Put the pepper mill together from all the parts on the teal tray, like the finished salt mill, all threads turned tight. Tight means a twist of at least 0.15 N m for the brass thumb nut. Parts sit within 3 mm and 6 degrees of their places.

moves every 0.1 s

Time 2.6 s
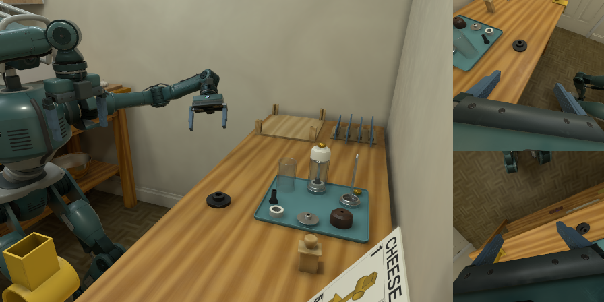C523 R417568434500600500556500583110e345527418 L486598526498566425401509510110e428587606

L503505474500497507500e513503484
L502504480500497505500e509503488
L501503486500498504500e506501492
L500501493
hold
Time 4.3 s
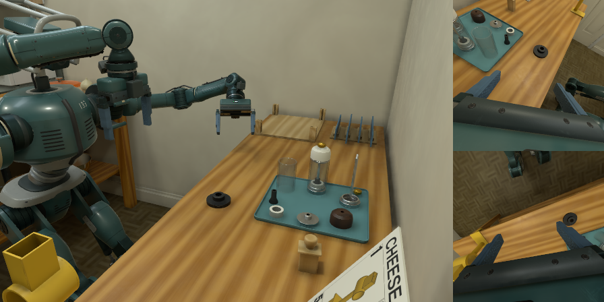C523 R448568437500600500552500586110e378527417 L513600522499566425400500501110e455587603

B562532520
B562532520
B562532521
B560531520
B557530518
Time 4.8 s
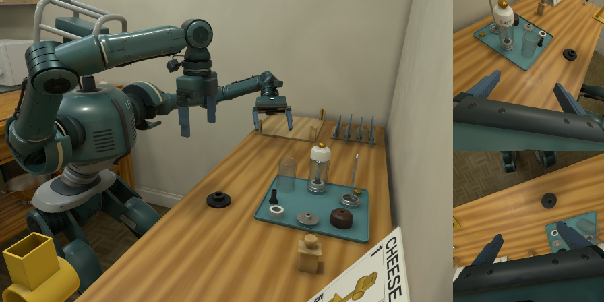C523 R490568442500600500545500589110e421527417 L549600532505566425400500493110e484587609

B553528517
B546524515
B539520513
B531516510
B522511507
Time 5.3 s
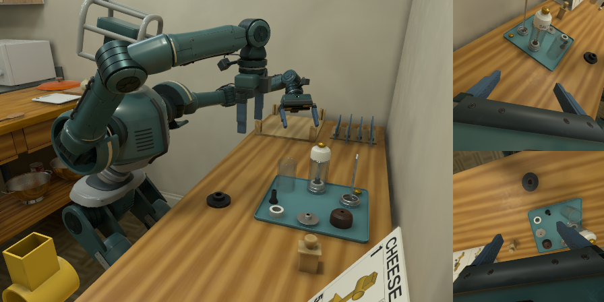C523 R520568448500600500540500592110e452527420 L574600541509566425401500488110e505587614

B513506504
hold
hold
hold
hold
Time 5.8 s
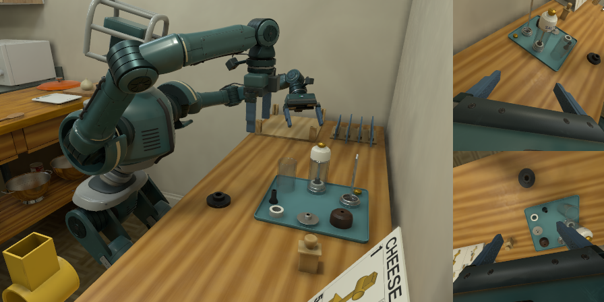C523 R523567449500600500540500592110e456527420 L576599542509566425401500488110e508587615

hold
hold
R502501501501504501460 L502501496499501500463
R506503503501509503460 L505503490499502501500
R513506505503517506460 L509506481498505501500
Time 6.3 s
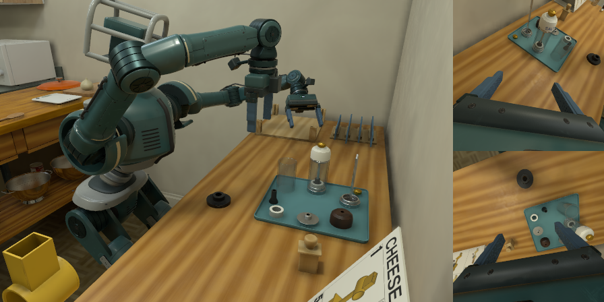C523 R524568450498600501545500589099e458528421 L578600541508565425401499489097e509588614

R518508507505525507460 L512509473497507500500
R524511508508532509460 L516512465496509500500
R528512510510538509460 L518513461495510500500
R530513510512540508460 L517512464496509500500
R530512510513541507467 L514509471497507500500
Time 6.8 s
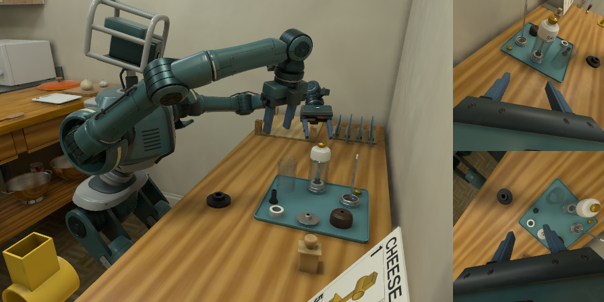C523 R537573454489597520587500549054e471538430 L586606524496560420400499505073e522593597

R533511510515541505500 L509505480498505500500
R536511509515541502500e511517499 L506504487499503500500
R539511507515541500500e504511494
R542509506516541498500
R547508505516541495500
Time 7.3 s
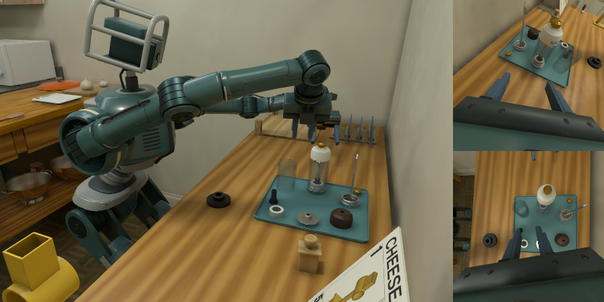C523 R556579459511587548597501477030e477547430 L589607518491558419401499510073e526593589

R549507505514540493500
R551506504513539491500 L500500500
R551506504512540489500
R549508504510539488500
R547508504508538487500
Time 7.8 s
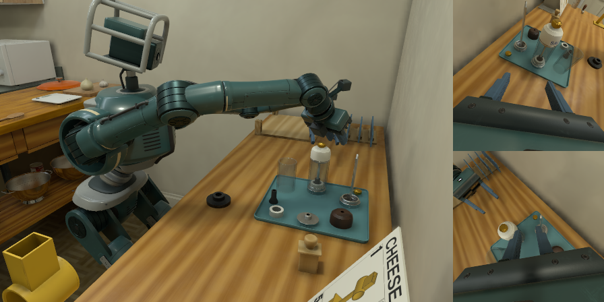C523 R582583461557571542558501419030e476547428 L589607518492558419400499510073e526593589

R540508503505532488500e506496523
R531507503503525489500e507499524
R520506502501517492500e506501519
R512505502500510495500e504502514
R505503501
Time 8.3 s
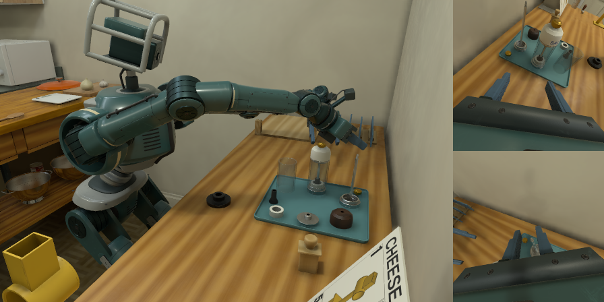C523 R596587462579558518521501402030e480547438 L589607518491558419400499510073e526593589

hold
hold
R500500499500500500500
hold
R500500500
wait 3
R499505499
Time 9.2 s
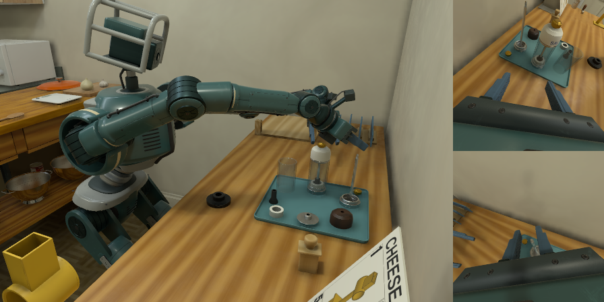C523 R597588463580558517521500402030e480548439 L589607518491558419400499510073e526593589

R499512499500501500500
R499521499e502507494
R500526501e504512492
R500522500e504511493
R500515500e502507496
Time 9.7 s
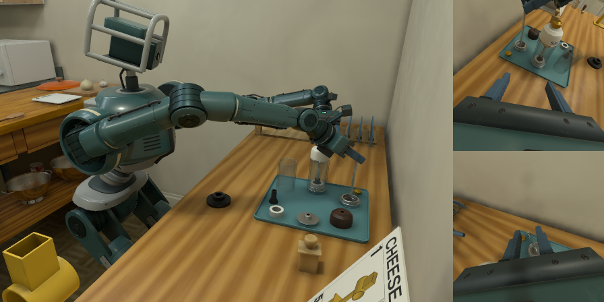C523 R596598463580558516520500402030e481551436 L589607518491558419400499510073e526593589

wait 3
R500500500
hold
hold
R500500500500500500470
hold
hold
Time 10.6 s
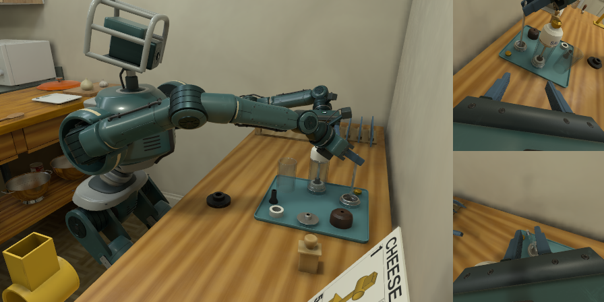C523 R596599462580558516520500402021e481552436 L589607518491558419400499510073e526593589

hold
hold
hold
R498499500
R495496499
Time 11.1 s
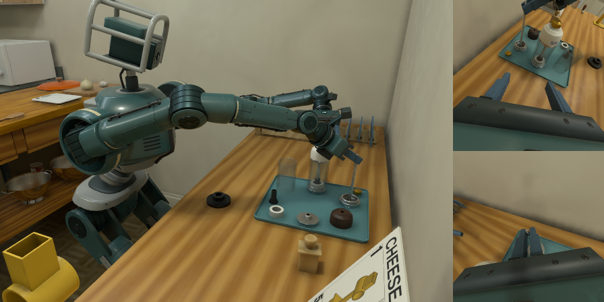C523 R596599463580558516520500402007e481552436 L589607518491558419400499510073e526593589

R487493499499499500500e491487489
R476490499499497500500e484479481
R464491499500496500500e476472477
R455493498500496500500e470468476
R449496499500496500500e467469476
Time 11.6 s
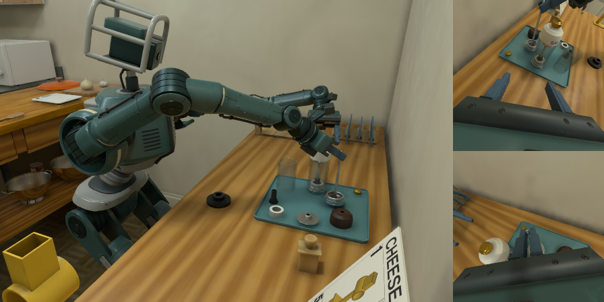C523 R582595462579558520524500403007e472540427 L589608518491558419400499510073e526594589

R448498501500496500500e467474477
R452500502500496501500e471484475
R461501502500496501500e477497471
R471500501501497500500e484505472
R482500501e490507479
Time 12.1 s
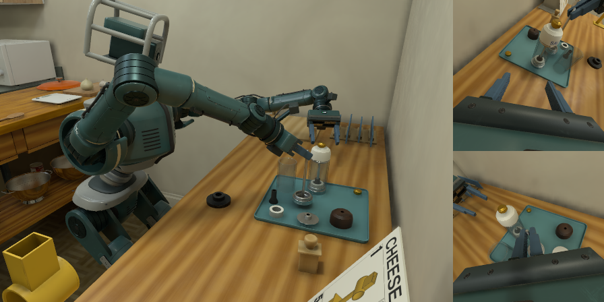C523 R559595462577558525531500405007e458533414 L589607518491558419400499510073e526593589

R490500501500499500500e495505488
hold
hold
L500500500
hold
hold
